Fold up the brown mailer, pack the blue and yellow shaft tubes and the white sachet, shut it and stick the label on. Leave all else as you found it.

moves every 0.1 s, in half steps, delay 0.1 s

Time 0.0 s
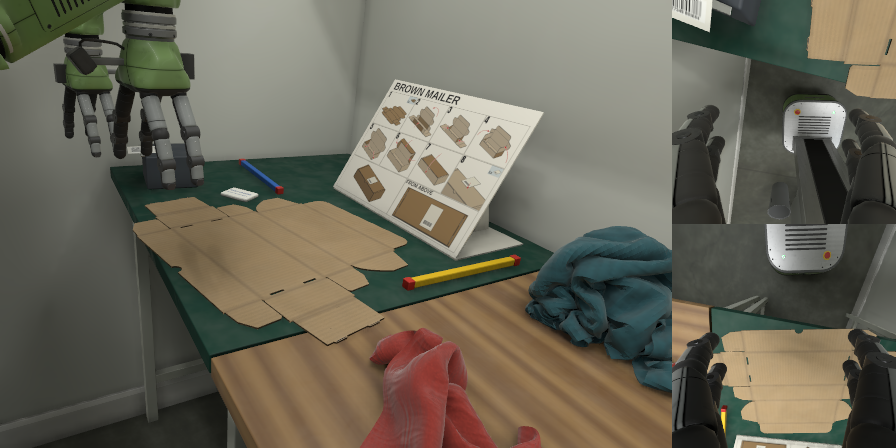C523 R449548398500600500432500573126t518426647i518574647m482574647r482426647e409513339 L395561469500600500568500427126t518574647i518426647m482426647r482574647e345520414

R498500498 L498498498
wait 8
R506498500500498500500 L502500498500504500500
R542498510500484500500t500506500i500494500m500494500r500506500 L514500497500526500500e506498504
R581498519502472502500t500512500i500489500m500489500r500511500 L526500493500552500500e510500508
R602498514502466502500t500511500i500489500m500489500r500511500 L532500491500564500500e514502510
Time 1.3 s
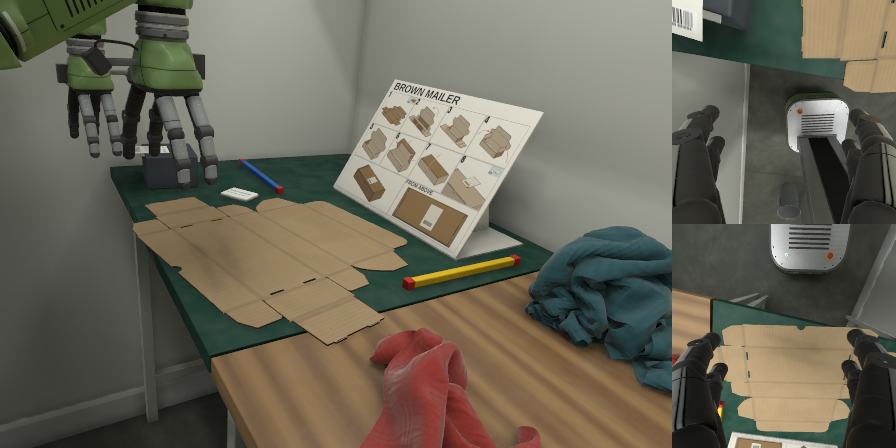C523 R455548400499600500427500568125t518429647i518570647m482570647r482430647e411512341 L397561469500600500558500418126t518574647i518426647m482426647r482574647e346520415

R608500502502464500500t500509499i500489499m500489499r500511499e554496544 L534500491500566500500e514500508
R607500486502464500500t500506500i500489500m500489500r500511500 L532498489500566500500e514500508
R601504472502466500500t500505500i500489500m500489500r500511500 L533498483500566498500e514502506
R594514459502468500500t500505500i500488500m500488500r500512500 L531496475500566498500e510498502
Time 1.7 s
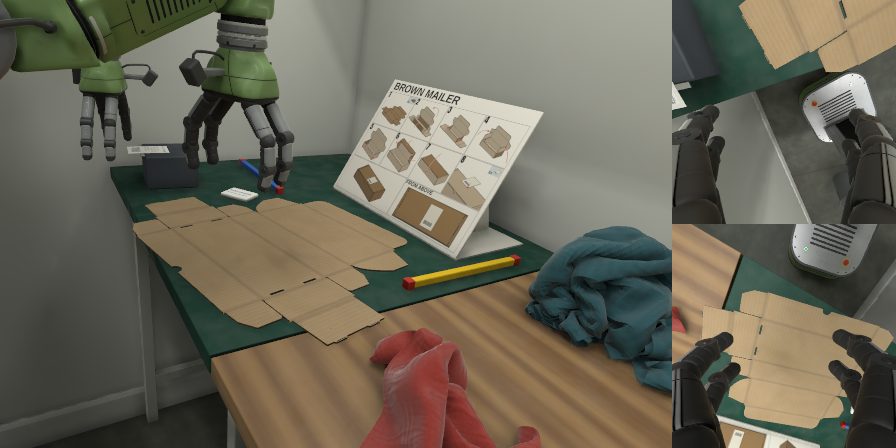C523 R477548400497600500412497547098t518442647i518556647m482556647r482444647e422510351 L404562467500600500512500401126t518574647i518426647m482426647r482574647e349520417

R588528451502470498500t500507500i500489498m500489498r500511498 L529498469500564500500e510498500
R580542447502470498500t500508500i500489494m500489494r500511494 L529498463500564500500e508498498
R572554443502472498500t500508500i500488488m500488488r500512488 L530500457498564500500e506496496
R564560440500474500500t500509499i500488486m500488486r500512486e528516489 L530500453498564500500
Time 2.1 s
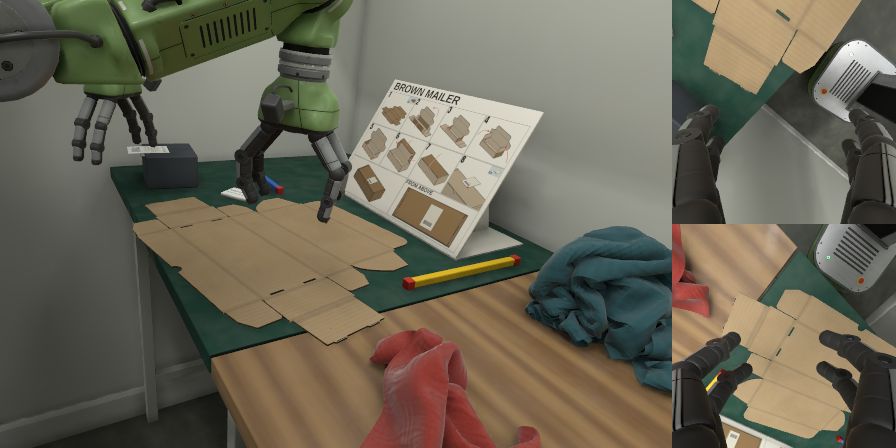C523 R495556390495600501404495526076t518450647i518541643m482541643r482459643e432510352 L411561460500600501465501406126t518574647i518426647m482426647r482574647e351520417

R558564438500474500500t500509494i500496493m500496493r500504493 L528500449500566500500
R556566438500474498500t500509491i500496494m500496494r500504494 L528498445500566498500e502496492
R550562442502476498500t500509488 L528500443498564500500
R531540463502486498500t500510491i500498499m500498499r500502499 L528502443498564500500
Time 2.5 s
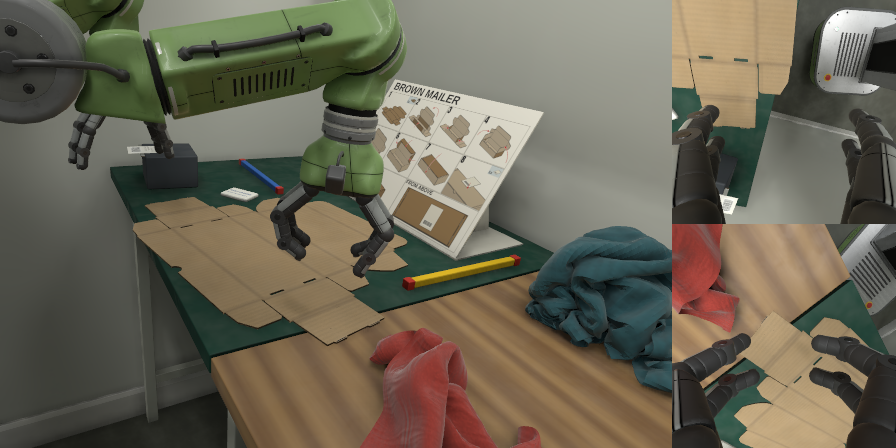C523 R508569377494600500400494508055t518461640i518532632m482532632r482468632e439514350 L418562449500600501425500434126t518574647i518426647m482426647r482574647e351520415

Rt500510498i500490496m500490496r500510496 L528504443500564500500
Rt500499500i500499500m500499500r500501500 L528504441500564498500
Rt500500497i500501500m500501500r500499500 L526506441498566500500
L526508439498566500500
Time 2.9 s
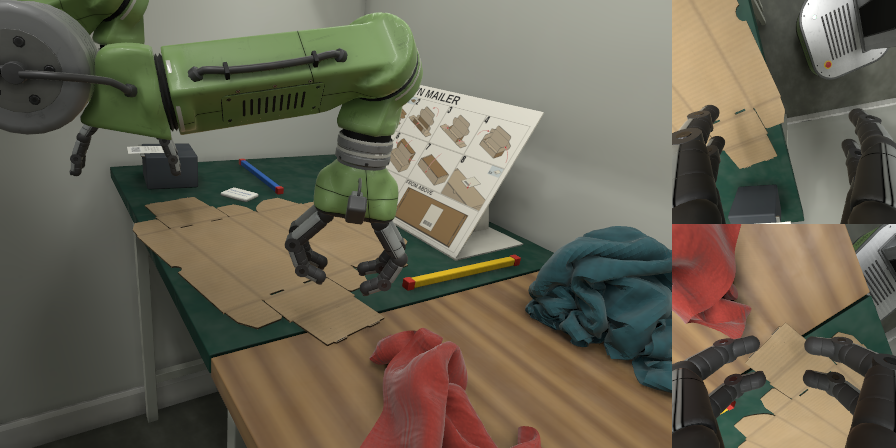C523 R511573374494600501400494504042t518469635i518527630m482527630r482473630e442515349 L424563437500600501403500476126t518574647i518426647m482426647r482574647e353521414

Rt500501498 L528508437498564500500
Rt500500499 L528508435498564500500
L528510435498564500500
L526510435498564498500
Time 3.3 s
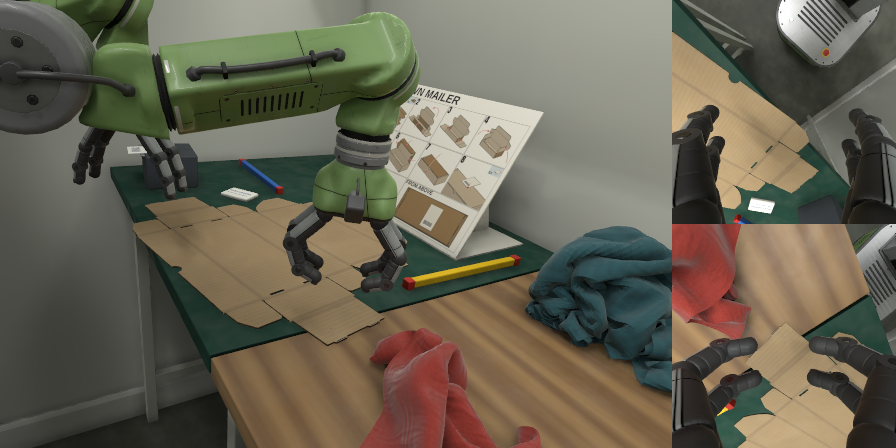C523 R511573374495600501400495504046t518469631i518530631m482530631r482469631e441515349 L431565423499600500403499524126t518574647i518426647m482426647r482574647e357522412

L526510433498566498500
L527510431500566500500
L528512433500564500500
L528512433498564500500
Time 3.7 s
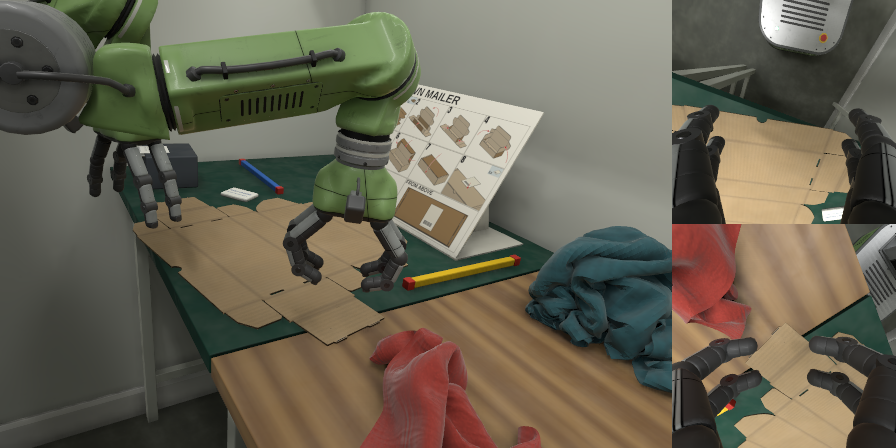C523 R511573374495600501400495504046t518469631i518531631m482531631r482469631e441515349 L437567409499600501426499567126t518574647i518426647m482426647r482574647e362525410

L524510437498560498500
L513506460498538498500
hold
L498498500
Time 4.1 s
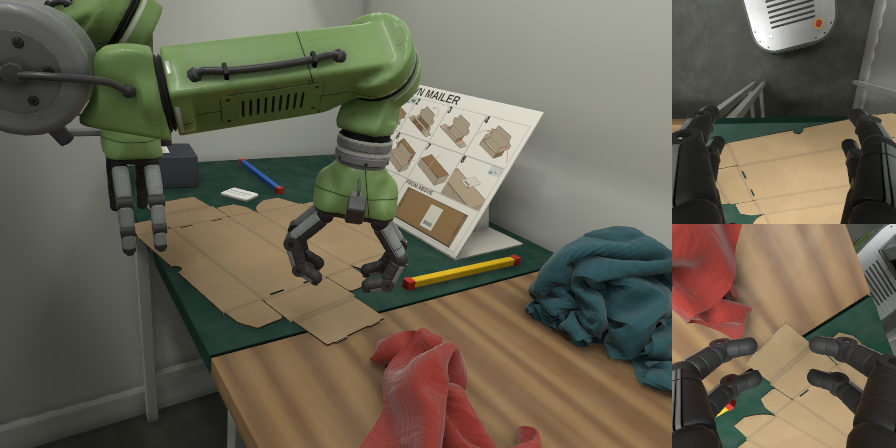C523 R511573374495600501400495504046t518469631i518531631m482531631r482469631e441515349 L442569398500600500453499588126t518574647i518426647m482426647r482574647e367526407

hold
L498498500500500500500
L498498500
R498498498
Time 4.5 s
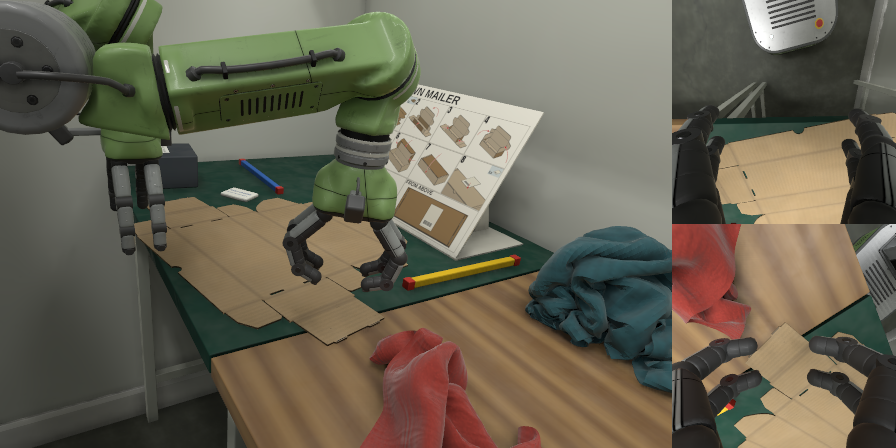C523 R511573374495600501400495504046t518469631i518531631m482531631r482469631e441515349 L441569398500600500453500588126t518574647i518426647m482426647r482574647e367526407

R496498498
hold
hold
hold
B503500503
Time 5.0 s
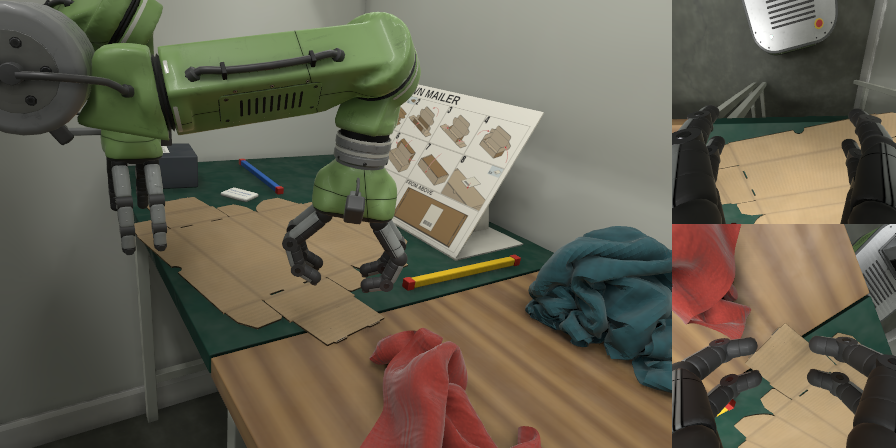C523 R511573374495600501400495504046t518469631i518531631m482531631r482469631e441515349 L441569398500600500453500588126t518574647i518426647m482426647r482574647e367526407

B512498511
R498498502 B524496523
B535495534
B544495543
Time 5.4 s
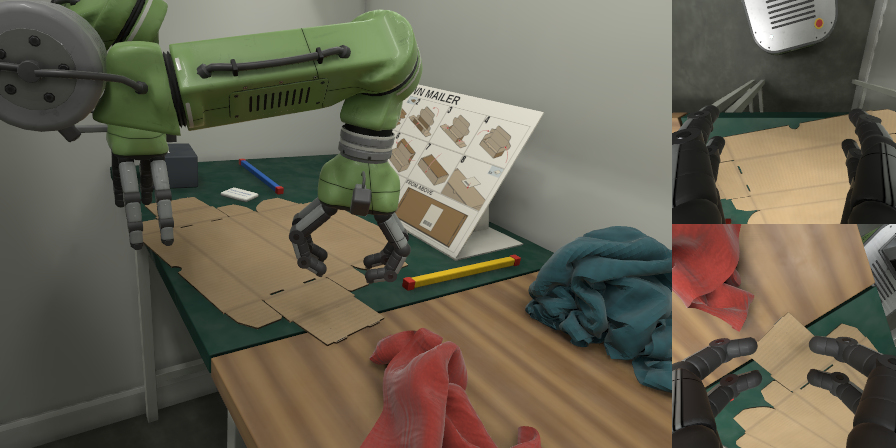C523 R513572380495600501400495501046t518469631i518531631m482531631r482469631e446515354 L443569403500600501450500587126t518574647i518426647m482426647r482574647e370526410

B549495547
B549495548
B546495544
B539495538
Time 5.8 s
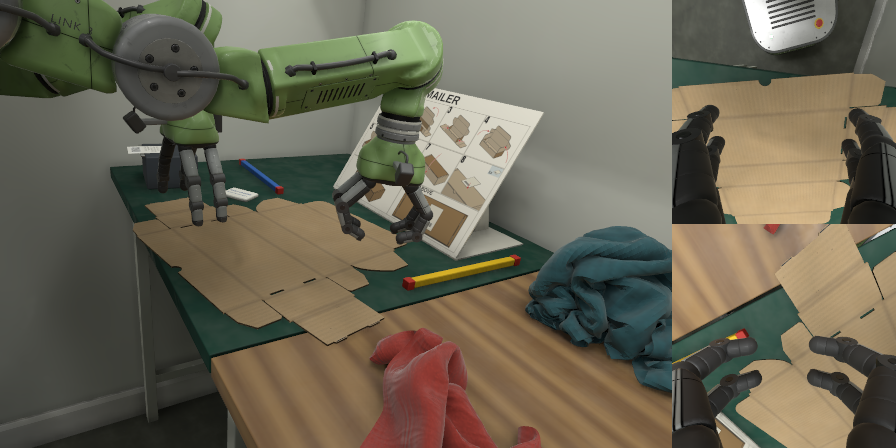C523 R526573414494600500401494487046t518469631i518531631m482531631r482469631e461515378 L454569427499600500439500579126t518574647i518426647m482426647r482574647e379526423

B529496528
B516498517
hold
hold
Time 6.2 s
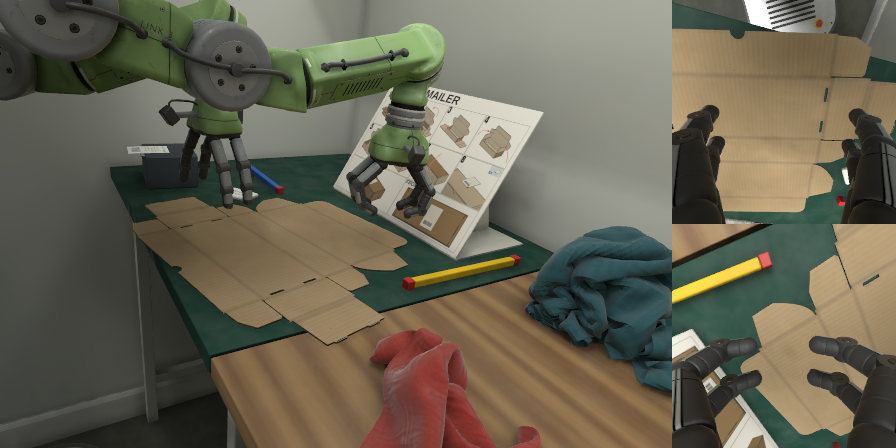C523 R531573436494600499402494479046t518469631i518531631m482531631r482469631e469515394 L458569443499600500432500574126t518574647i518426647m482426647r482574647e383526432

hold
hold
hold
hold
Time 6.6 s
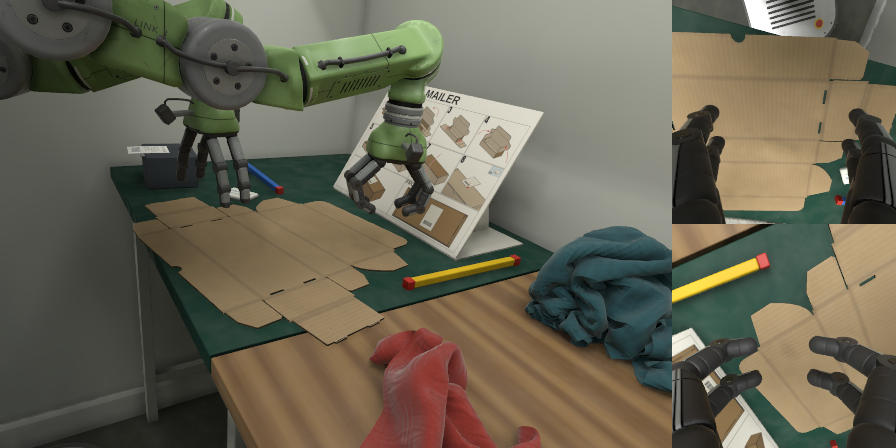C523 R530572435495600499402495479046t518469631i518531631m482531631r482469631e469515394 L457569441500600500432500574126t518574647i518426647m482426647r482574647e383526432

hold
hold
hold
hold
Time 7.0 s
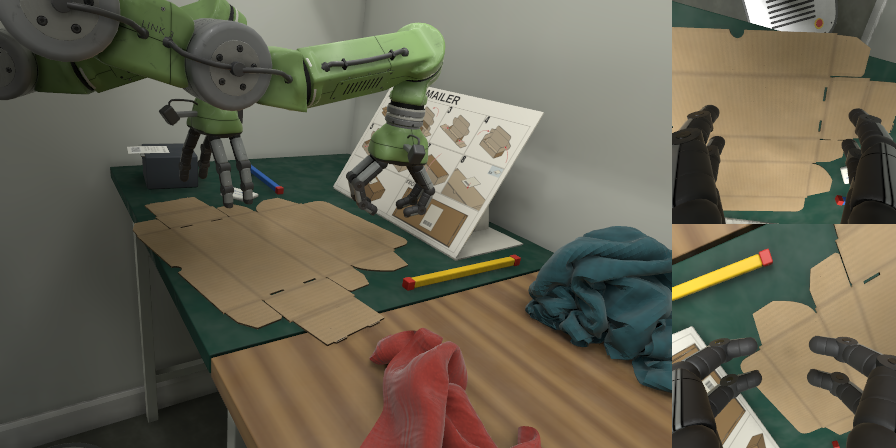C523 R531573436495600499402494479046t518469631i518531631m482531631r482469631e470515394 L458569443499600500432500574126t518574647i518426647m482426647r482574647e384526432

R510528506500502504500 L500534500
R523560515498504508500 L502568502
R531574517498504508500 L502582504
R529566515498504506500 L504576502
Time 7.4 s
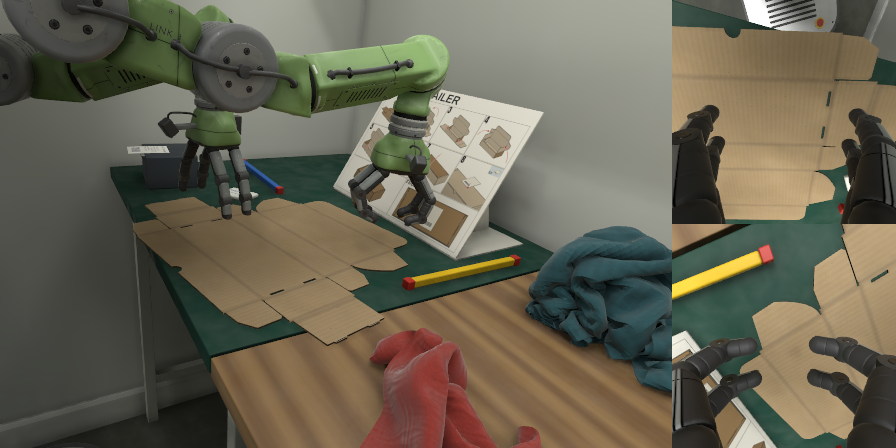C523 R533579437492600498402491480046t518469631i518531631m482531631r482469631e474516396 L458576442499600500432499574126t518574647i518426647m482426647r482574647e383529432

R516540509500504504500 L498562500
L494548498
L494540498
L496536498
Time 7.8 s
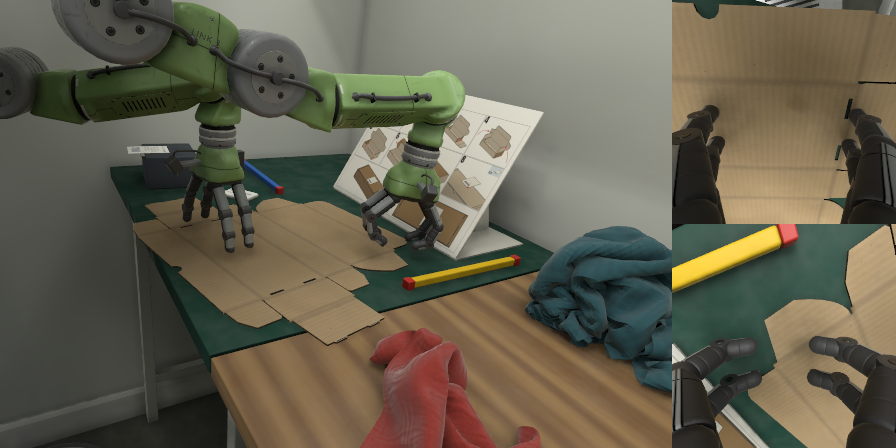C523 R537589439487599497402487482046t518469631i518531631m482531631r482469631e480517400 L458590443499600500432499574126t518574647i518426647m482426647r482574647e382533432

L496530500
hold
L494530500500500502500t500498501r500498501
Lr500497501
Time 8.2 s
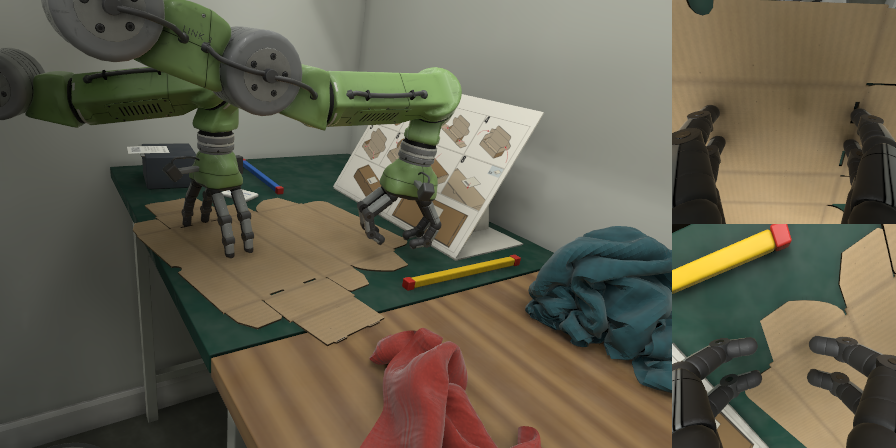C523 R536588439488599498402488482046t518469631i518531631m482531631r482469631e480517400 L459591442501600500433501574126t519576646i518426647m482426647r482576646e383533432

Lt499497501
Lm500499500
R502502502 Lt499496502r500496502
R504502502
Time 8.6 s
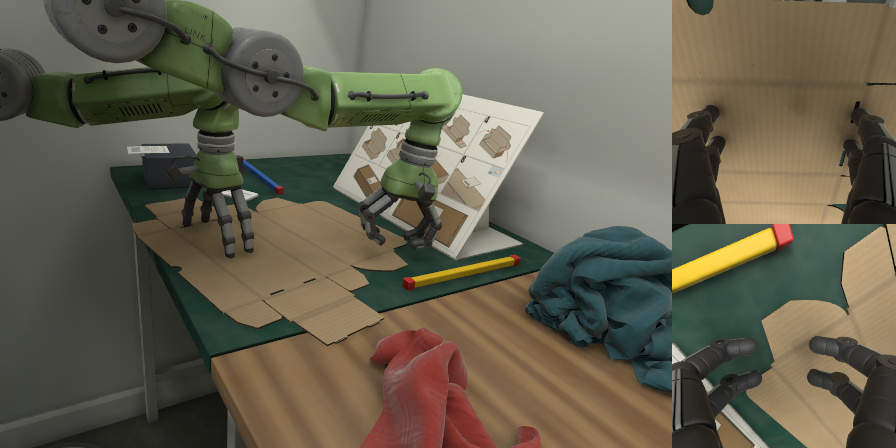C523 R537588439488599498402488482046t518469631i518531631m482531631r482469631e480517400 L459591442501600500433501574126t519576646i518426647m482426647r482576646e383533432

R504502502 Li500499500r500495502
Lt499495502r500495502
Lm500499500
Lr500495502
R502508502
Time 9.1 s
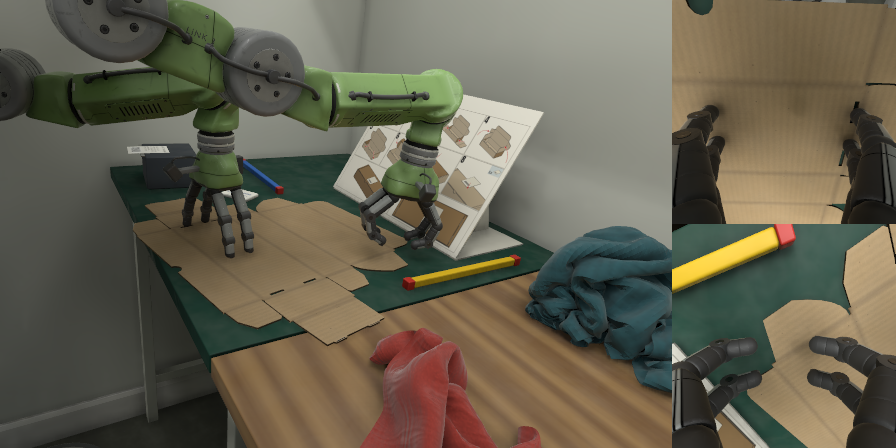C523 R537588439488599498402488482046t518469631i518531631m482531631r482469631e480517400 L459591443501600500433500574126t519575646i518426646m482426647r482575646e383533432

R500522502 Lt498495502r500495502
R500530502
R500530500 Lt498494502r500494502
R498520500
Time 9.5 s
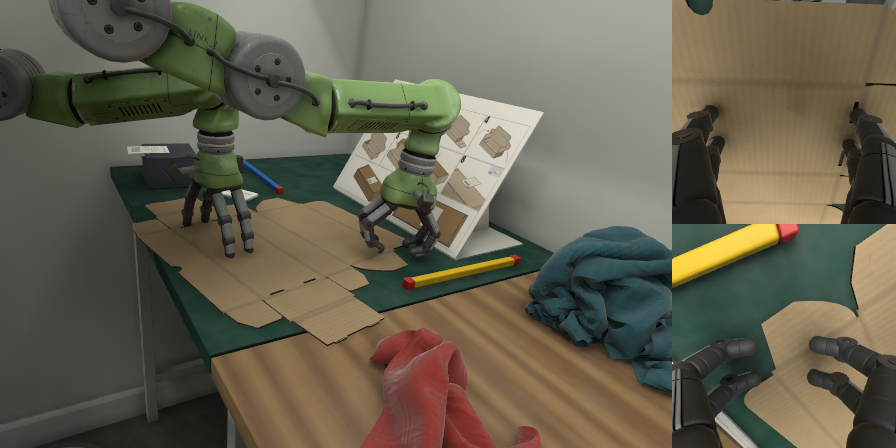C523 R537593439488599498402488482046t518469631i518531631m482531631r482469631e480518400 L459591443501600500432500574126t519575646i518426646m482426647r482575646e383533432

R492510496
R488504496
R486502494 Lm500500499
R488500496498500500500 Li500501500
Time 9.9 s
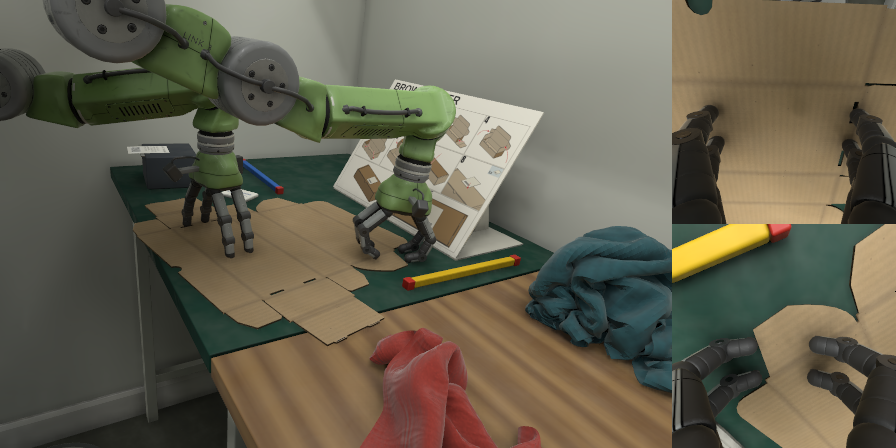C523 R535595438488599498402488482046t518468631i518531631m482531631r482469631e479520399 L459591443501600500432500574126t518575646i518425646m482425647r482574646e383533432

R492500498492500502500t500502499 Lt499494503i500501501r500494503
R496498500484500503500 Lt499493503
R498496500476502505500t500506498 Lm500500501
R498494500470502505500t500507498
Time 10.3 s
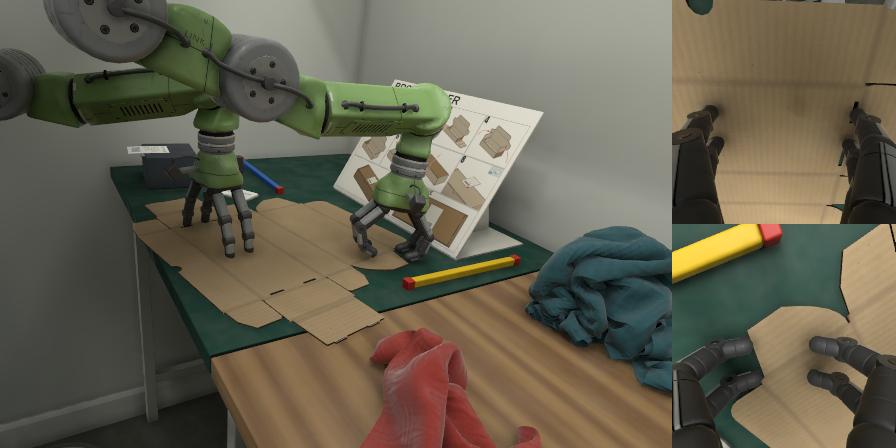C523 R534594438488599490403486482050t518464632i518531631m482531631r482469631e479519400 L459591443500600500433500574126t519575647i518425647m482426646r482575647e383533432

R496492500466504505500t500508498 Lt498493502
R496492500464504503500
R496494500464504501500t500509497 Lm500501500
R494494500468504501500t500509497 Li500502500
